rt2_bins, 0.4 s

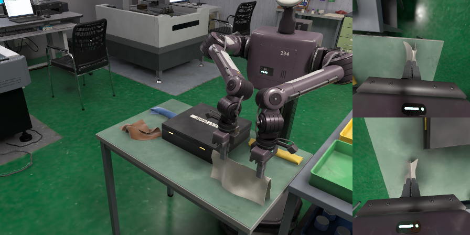R 587 -12 119, 0 0 -100, -99 15 0, 2. L 610 141 120, 0 0 -100, 99 -15 0, 2. Base. Camera 1462 352 797, -73 -49 -48, -56 83 1

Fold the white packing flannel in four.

0 128 128 138 128 128 128 252 128 128 138 128 128 128 253 128 128 128
